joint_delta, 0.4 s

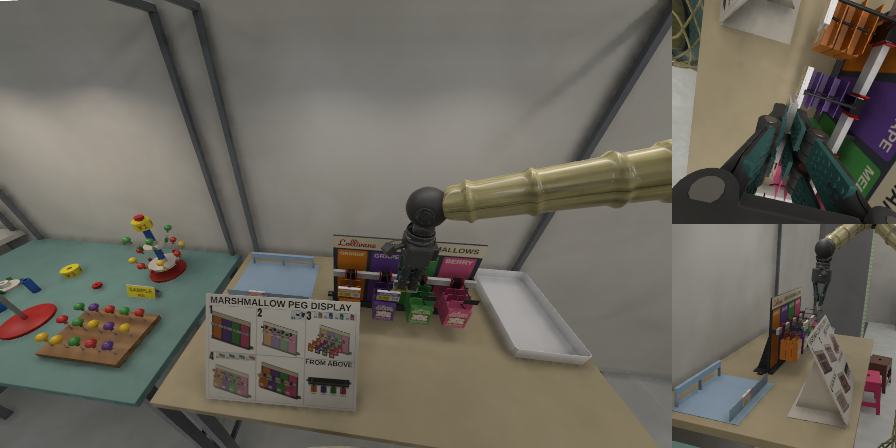R joints 140 47 44 130 -69 -66 -18, 558 -192 299, 2 1 -100, 99 -11 2, 7. Torso joints 671. Base. Camera 139 -1 759, 84 0 -55, 0 -100 0

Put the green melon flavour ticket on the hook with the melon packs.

R531591445525457465455498
